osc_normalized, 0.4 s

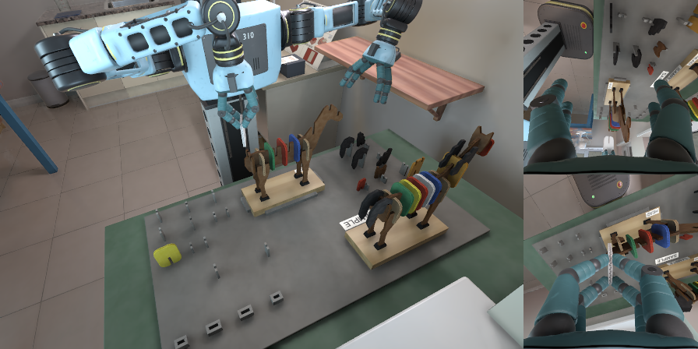R 391 -96 1089, 1 5 -100, 34 94 5, 0, tips 19 -7 129, 19 7 131, -19 6 130, -19 -8 130. L 341 304 1035, 6 -42 -91, 99 14 0, 112, tips 19 66 131, 19 -66 131, -19 -66 131, -19 66 131. Base. Camera 922 -252 1419, -69 25 -68, 40 91 -7

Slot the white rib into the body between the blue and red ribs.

[0.081, 0.446, 0.010, 0.016, -0.001, 0.373, 1.00, 0.001, -0.005, 0.011, 0.000, 0.000, 0.000, 0.000, 0.000, 0.000, 0.000, 0.000, 0.000, 0.000, 0.002, 0.000, 0.000, 0.000, 0.000, -1.00, 0.000, 0.000, 0.000, 0.000, 0.000, 0.000, 0.000, 0.000, 0.000, 0.000, 0.000, 0.000, 0.000, 0.000, 0.000]
